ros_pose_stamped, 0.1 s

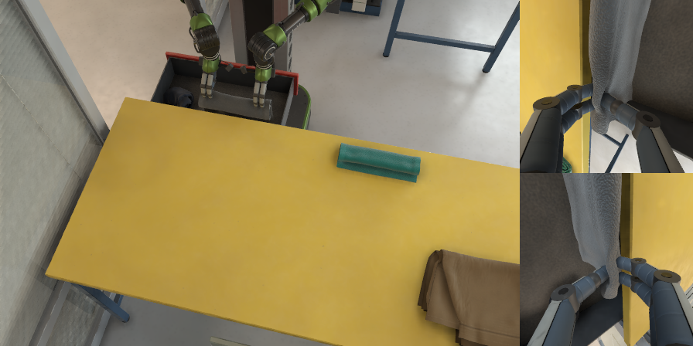R 328 -97 823, 55 0 -84, 84 0 55, 5, tips 0 -2 145, 12 20 146, -12 20 146. L 327 102 823, 55 0 -84, -84 0 -55, 2, tips 0 -1 144, 12 -20 146, -12 -20 146. Base. Camera 1394 412 2328, -45 -14 -88, -24 97 -3
right_pose: {position: {x: 0.3278, y: -0.0966, z: 0.8231}, orientation: {x: 0.677, y: 0.678, z: 0.202, w: 0.204}}
right_gripper: {position: 0.0053}
right_thumb: {thumb_x: 0.0000, thumb_y: -0.0020, thumb_z: 0.1447}
right_index: {index_x: 0.0115, index_y: 0.0203, index_z: 0.1458}
right_middle: {middle_x: -0.0115, middle_y: 0.0205, middle_z: 0.1461}
left_pose: {position: {x: 0.3265, y: 0.1015, z: 0.8231}, orientation: {x: -0.679, y: 0.676, z: -0.201, w: 0.204}}
left_gripper: {position: 0.0023}
left_thumb: {thumb_x: 0.0000, thumb_y: -0.0007, thumb_z: 0.1435}
left_index: {index_x: 0.0115, index_y: -0.0202, index_z: 0.1464}
left_middle: {middle_x: -0.0115, middle_y: -0.0201, middle_z: 0.1459}
base: {forward: 0.0000, left: 0.0000, turn_left: 0.000}

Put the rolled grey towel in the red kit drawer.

right_pose: {position: {x: 0.3293, y: -0.0969, z: 0.8109}, orientation: {x: 0.676, y: 0.676, z: 0.207, w: 0.205}}
right_gripper: {position: 0.0000}
right_thumb: {thumb_x: 0.0000, thumb_y: 0.0124, thumb_z: 0.1364}
right_index: {index_x: 0.0115, index_y: 0.0100, index_z: 0.1432}
right_middle: {middle_x: -0.0115, middle_y: 0.0100, middle_z: 0.1425}
left_pose: {position: {x: 0.3280, y: 0.1012, z: 0.8108}, orientation: {x: -0.678, y: 0.675, z: -0.206, w: 0.205}}
left_gripper: {position: 0.0000}
left_thumb: {thumb_x: 0.0000, thumb_y: -0.0121, thumb_z: 0.1368}
left_index: {index_x: 0.0115, index_y: -0.0089, index_z: 0.1425}
left_middle: {middle_x: -0.0115, middle_y: -0.0094, middle_z: 0.1427}
base: {forward: -0.0001, left: -0.0002, turn_left: 0.000}
